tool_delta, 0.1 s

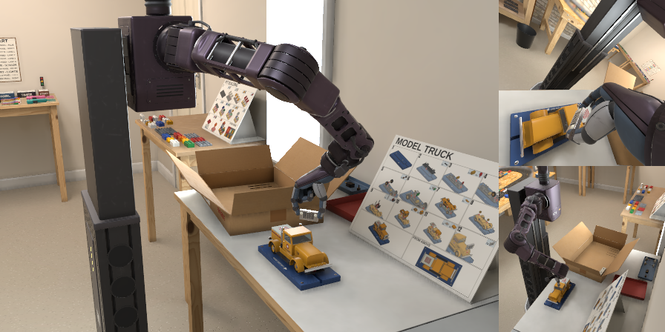R 131 427 1081, 0 100 1, -91 -1 41, 26, tips 13 11 105, 13 63 106, 5 38 53, -9 35 47, -18 35 43. Base. Camera 575, 0 28 96, 100 1 0

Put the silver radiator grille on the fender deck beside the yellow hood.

R538470516501501480485t501514498i501486498m500500500r500500500l500500500
